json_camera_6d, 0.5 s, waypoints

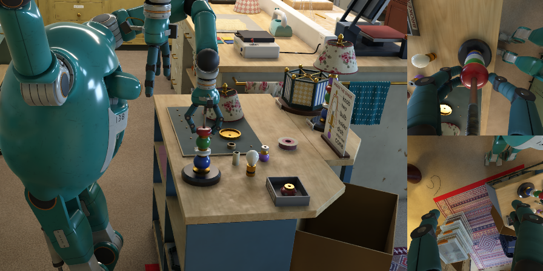R -110 -130 1219, -5 91 42, 12 -41 90, 126, tips 0 -75 146, 12 74 147, -12 74 147. L 0 -22 1728, -6 90 42, -99 1 -15, 46, tips 0 32 145, 12 -31 146, -12 -31 147. Base. Camera 1651, 6 -91 -42
{"right": {"position": [-0.110, -0.130, 1.219], "rotation": [-0.991, -0.100, 0.086, 0.119, -0.411, 0.904], "gripper": 0.126, "thumb": [0.000, -0.075, 0.146], "index": [0.012, 0.074, 0.147], "middle": [-0.012, 0.074, 0.147]}, "left": {"position": [0.000, -0.022, 1.728], "rotation": [0.138, 0.426, -0.894, -0.989, 0.009, -0.148], "gripper": 0.046, "thumb": [0.000, 0.032, 0.145], "index": [0.012, -0.031, 0.146], "middle": [-0.012, -0.031, 0.147]}, "base": [0.000, 0.000, 0.000]}

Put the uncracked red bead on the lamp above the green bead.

{"right": {"position": [-0.111, -0.130, 1.219], "rotation": [-0.991, -0.100, 0.086, 0.119, -0.411, 0.904], "gripper": 0.126, "thumb": [0.000, -0.075, 0.146], "index": [0.012, 0.074, 0.147], "middle": [-0.012, 0.074, 0.147]}, "left": {"position": [0.000, -0.022, 1.728], "rotation": [0.138, 0.426, -0.894, -0.989, 0.009, -0.148], "gripper": 0.056, "thumb": [0.000, 0.037, 0.146], "index": [0.012, -0.035, 0.146], "middle": [-0.012, -0.036, 0.147]}, "base": [0.000, 0.000, 0.000]}
